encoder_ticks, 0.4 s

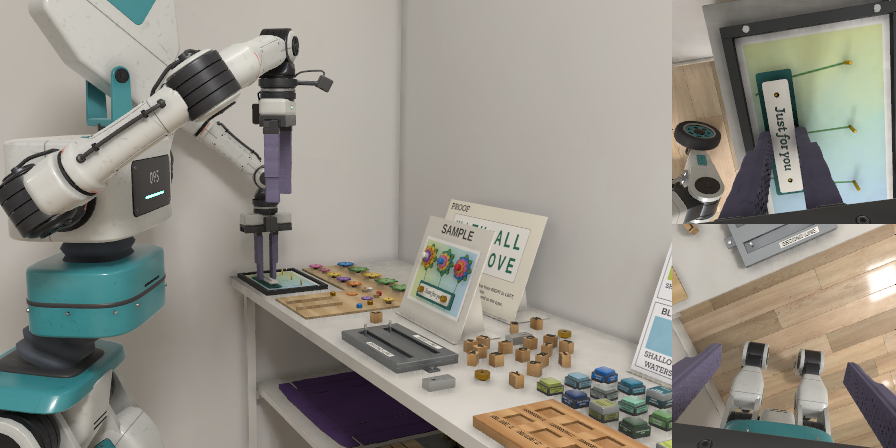R joints 122 6 -83 82 -59 103 -99, 371 31 304, 0 0 -100, 0 -100 0, 128. L joints 15 122 -55 105 118 -50 105, 246 589 21, 0 0 -100, 86 50 0, 24. Torso joints 297. Base. Camera 583 -1291 448, -8 99 -15, 100 8 0
3442,2115,1099,2977,1380,3221,926,128,2219,3439,1418,3247,3393,1480,3242,24,297,0,0,2048

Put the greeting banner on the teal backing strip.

3442,2115,1099,2977,1380,3221,927,128,2216,3433,1415,3246,3387,1487,3245,19,297,0,0,2048
